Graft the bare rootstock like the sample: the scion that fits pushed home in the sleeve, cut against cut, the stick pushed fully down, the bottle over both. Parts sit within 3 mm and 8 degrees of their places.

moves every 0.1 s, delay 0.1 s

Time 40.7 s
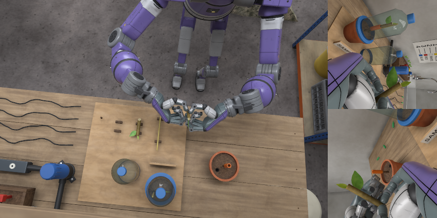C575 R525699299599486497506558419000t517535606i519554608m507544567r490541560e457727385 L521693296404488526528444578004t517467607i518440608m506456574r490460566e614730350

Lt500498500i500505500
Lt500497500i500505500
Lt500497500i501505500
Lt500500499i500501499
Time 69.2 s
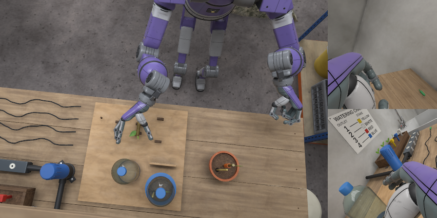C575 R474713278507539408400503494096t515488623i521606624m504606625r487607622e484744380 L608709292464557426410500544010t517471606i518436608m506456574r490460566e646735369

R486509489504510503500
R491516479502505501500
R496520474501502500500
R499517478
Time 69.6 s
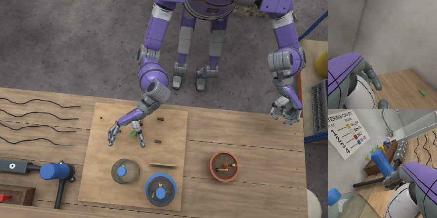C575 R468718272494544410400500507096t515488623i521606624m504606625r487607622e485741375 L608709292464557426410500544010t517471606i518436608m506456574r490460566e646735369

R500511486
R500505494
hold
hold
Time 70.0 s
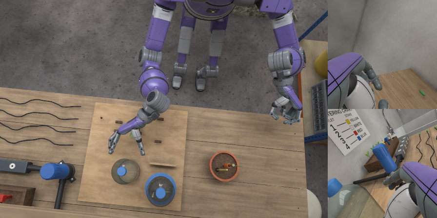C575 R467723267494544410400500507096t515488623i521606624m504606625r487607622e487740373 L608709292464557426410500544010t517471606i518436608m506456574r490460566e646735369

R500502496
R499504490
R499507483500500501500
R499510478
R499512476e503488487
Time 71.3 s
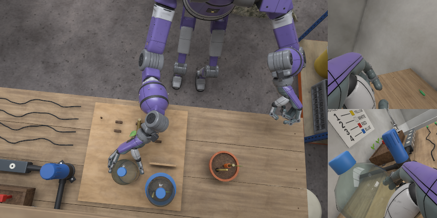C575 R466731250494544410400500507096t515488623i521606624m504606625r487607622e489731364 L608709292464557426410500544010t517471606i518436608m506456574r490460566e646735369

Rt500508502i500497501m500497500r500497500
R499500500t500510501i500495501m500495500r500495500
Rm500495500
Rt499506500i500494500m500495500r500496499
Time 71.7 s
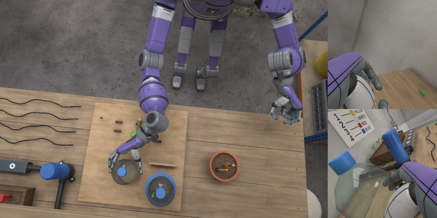C575 R466731250494544410400500507092t516495624i521602625m504603625r488603622e489731364 L608709292464557426410500544010t517471606i518436608m506456574r490460566e646735369

Rt499499500i500500501m500495500r500496500
Rm500495500r500496500
Rt500504501i500499501m500500501r500494500
Rt500511501i500494501m500501500r500494500
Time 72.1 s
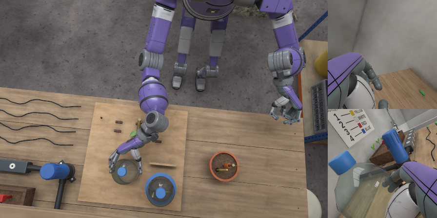C575 R466731250494544410400500507090t515494624i521602625m504598625r488599622e489731364 L608709292464557426410500544010t517471606i518436608m506456574r490460566e646735369

Rt500513501i500493501m500501500r500496500
Rm500498500r500499500
Rt500509501r500498500
hold
hold
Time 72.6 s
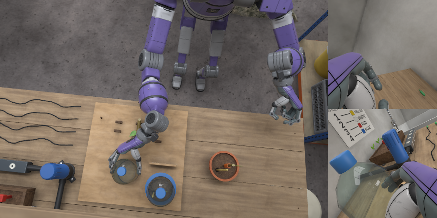C575 R466731250494544410400500507084t515499624i521598626m504599626r488596621e489731364 L608709292464557426410500544010t517471606i518436608m506456574r490460566e646735369

R500496500
R500490500
R500481500
R500473500r500497500
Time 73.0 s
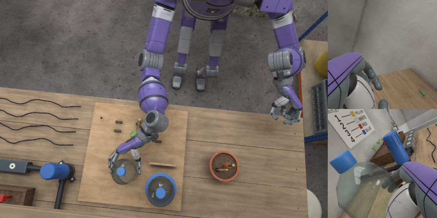C575 R466728250494544410400499507083t515500625i521598626m504598626r488595621e489730363 L608709292464557426410500544010t517471606i518436608m506456574r490460566e646735369

R501467501
R502463502
R507463506500498500500r500497501
R513464512500496500500e495495499
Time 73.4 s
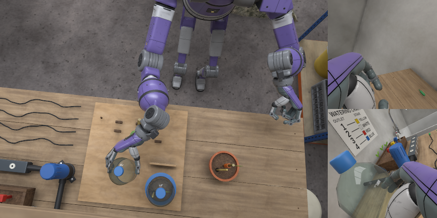C575 R467713251494544410400500507082t515501625i521597626m504598626r487594621e488726360 L608709292464557426410500544010t517471606i518436608m506456574r490460566e646735369

R520469520500494500500
R527470527500492500500r500498500
R531473531500491500500r500499500
R534473532500490500500
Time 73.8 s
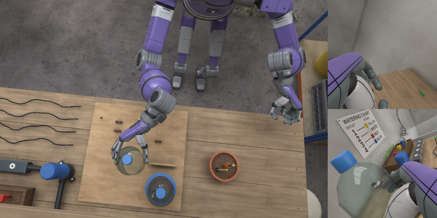C575 R477700260502544410400500497081t515501625i521597626m504598626r487594622e487726361 L608709292464557426410500544010t517471606i518436608m506456574r490460566e646735369

R535474532500489500500r500498500e499503502
R534474529500489500500e500498499
R533474518500490500500e506493493
R535474505500490500500e510486487
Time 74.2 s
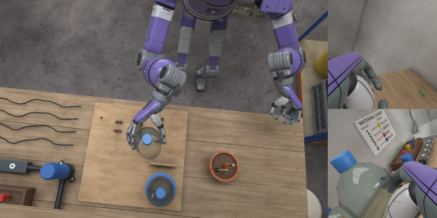C575 R491689273516543411402499482081t515501625i521597626m504598626r487594622e487728362 L608709292464557426410500544010t517471606i518436608m506456574r490460566e646735369

R535475489500491500500t499505500e505475483
R533476475500491500500e500466481
R532477467500491500500e502462481
R533478465500491500500t500506500i500497500e503460482
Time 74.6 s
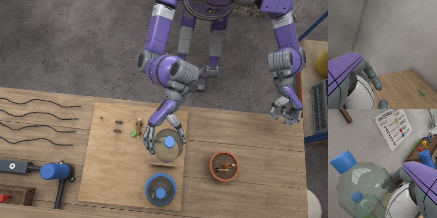C575 R506678267527544414405499470081t515501624i521597626m504598626r487594622e489718356 L608709292464557426410500544010t517471606i518436608m506456574r490460566e646735369

R535480468500490500500m500499500e502460485
R536485475500490499500m500498500e507470489
R538491485500489499500t500507501r500497500
R542497493500488500500i500497501
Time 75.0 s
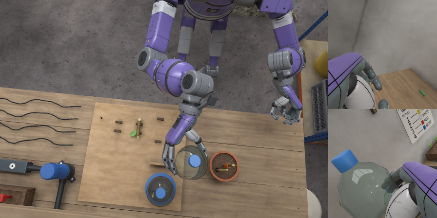C575 R522671255539544419410500457080t515501624i521596626m504597626r487594622e492703349 L608709292464558426410500544010t517471606i518436608m506456574r490460566e646735369

R544500498499487500500
R545501500499487500500
R546503501500487500500i500497500e515499498
R545503501500488500500e514497498
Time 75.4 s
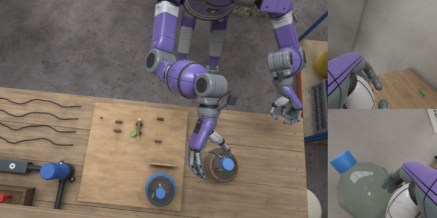C575 R541671254553544427420499441080t515502625i521596626m504597626r487594622e499702347 L608709292464558426410500544010t517471606i518436608m506456574r490460566e646735369

R541502502500489500500
R535502502500490499500
R524501501500493499500
R515502500500495500500
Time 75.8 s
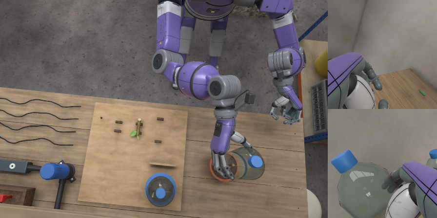C575 R558672255564544437430500429079t515502625i521596626m504597626r487594622e506700346 L608709292464557426410500544010t517471606i518436608m506456574r490460566e646735369

hold
R502500500
hold
hold
R499502500
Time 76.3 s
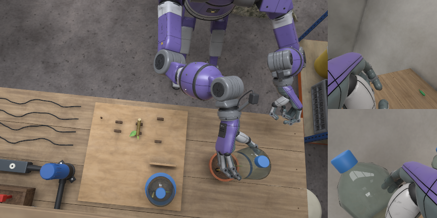C575 R561672255566544439432499427079t515502625i521596626m504597626r487594622e508700346 L608709292464557426410500544010t517471606i518436608m506456574r490460566e646735369

R499505500501500500500t500505500
R500511500
R501517500501500500500i500498500
R500524500501500500500t500505500
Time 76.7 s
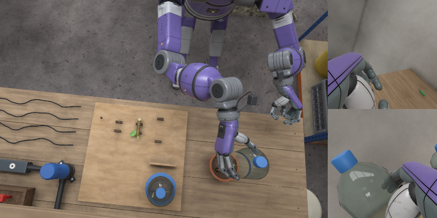C575 R561675255566544439432500427079t515501624i521595626m504597626r487594622e507702347 L608709292464557426410500544010t517471606i518436608m506456574r490460566e646735369

R500531500502500500500i500499500e495518505
R500535500e494520507
R500536500e495522508
R500537500e495523509
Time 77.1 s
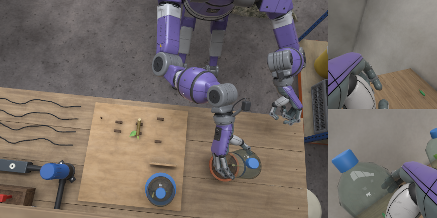C575 R561688255566545440432501427080t515501624i521596625m504597626r487594622e506709349 L608709292464557426410500544010t517471606i518436608m506456574r490460566e646735369

R500538500e496523510
R500531500e497518509
R500527500e498515508
R500520500e498511506
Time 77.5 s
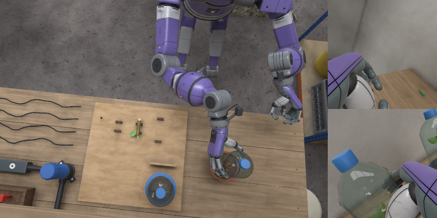C575 R561703255566545440432501427080t515501624i521596625m504597626r487594622e504718352 L608709292464557426410500544010t517471606i518436608m506456574r490460566e646735369

R500512500e499506503
Rt500504501
R500501500
hold
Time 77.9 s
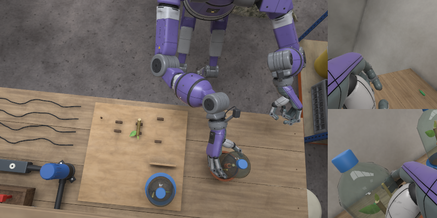C575 R561708255566546440432501427080t515501624i521596625m504597626r487594622e504721354 L608709292464557426410500544010t517471606i518436608m506456574r490460566e646735369

Rm499500500
Rt500505500
R500500500
R500501500m501500500
R500503500
R499504500
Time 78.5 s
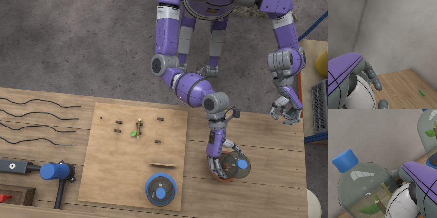C575 R561708255566546440432501427080t515501624i521596625m503597626r487594622e504721354 L608709292464557426410500544010t517471606i518436608m506456574r490460566e646735369

R499505500500500501500m500499500
R499507500
R500508500
R500508500
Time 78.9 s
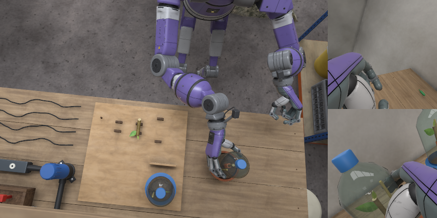C575 R560710255565546440432501427080t515501624i521596625m504597626r487594622e504722355 L608709292464557426410500544010t517471606i518436608m506456574r490460566e646735369

R500507500
R500506500
hold
hold
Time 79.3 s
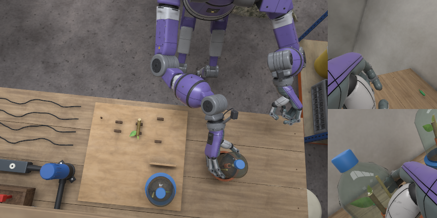C575 R560713255565546440432501427081t515501624i521596625m504597626r487594622e504724356 L608709292464557426410500544010t517471606i518436608m506456574r490460566e646735369

Rt499505501
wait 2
Rt499505500
Rt499504500r500498500
Rt500501500i500499500r500499500
Rt500499500i500501500m500501500r500501500
R500501500t500499500i500502500m500502500r500502500
Rt500498500i500503500m500503500r500502500
Rt500498500i500503500m500503500r500503500
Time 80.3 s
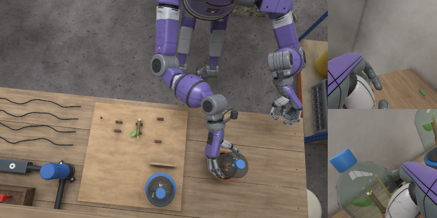C575 R560713255565546440432501427083t516499624i521597625m504598626r488595621e504724356 L608709292464557426410500544010t517471606i518436608m506456574r490460566e646735369

Rt500493500i500505500m500506500r500507500
Rt500492500i500505500r500508500
Rr500507500
hold
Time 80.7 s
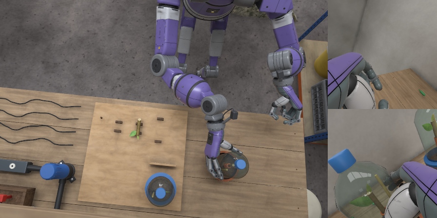C575 R560713255565546440432501427096t516490624i521604625m504604626r487603622e504724356 L608709292464557426410500544010t517471606i518436608m506456574r490460566e646735369

Rt499498499i500502499m500502499r500503500
R498498502i500503499m500502500
R495496505
R488491511t500499500
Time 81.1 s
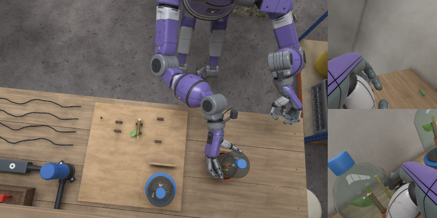C575 R560713256565546440432501427096t515488623i521604625m504606625r487606621e503724356 L608709292464557426410500544010t517471606i518436608m506456574r490460566e646735369

R481486517
R473481523e469498505
R470479527e463496506
R468478528e466497508
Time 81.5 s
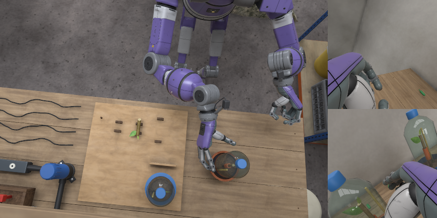C575 R551706264565546439432501427096t515487623i521606624m504606626r487607621e495725358 L608709292464557426410500544010t517471606i518436608m506456574r490460566e646735369

R470480527e471498509
R478485520
R486490513
R494495506
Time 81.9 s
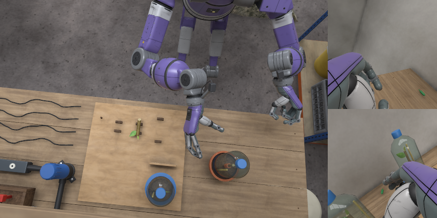C575 R540699274565546440432501427096t515487623i521606624m504606626r487607621e483724361 L608709292464557426410500544010t517471606i518436608m506456574r490460566e646735369

hold
R500500500
hold
R500500499
R504502497
R509506493
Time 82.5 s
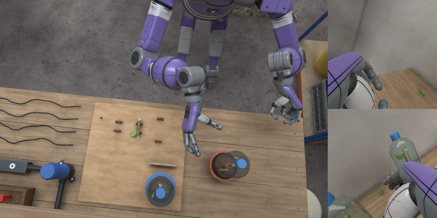C575 R539698274565546440432501427096t515487623i521606624m504606626r487607621e482724362 L608709292464557426410500544010t517471606i518436608m506456574r490460566e646735369

R517512486499500499500
R523516480
R526518477499500499500
R526518477e523500493
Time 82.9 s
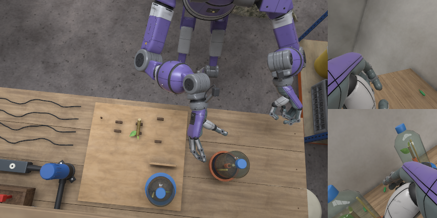C575 R546703269566545440432501427096t515487623i521606624m504606626r487607621e488725360 L608709292464558426410500544010t517471606i518436608m506456574r490460566e646735369

R525517479499501500500e522499493
R523515480e522498494
R519512483499500500500e519497495
R515510486e515497496
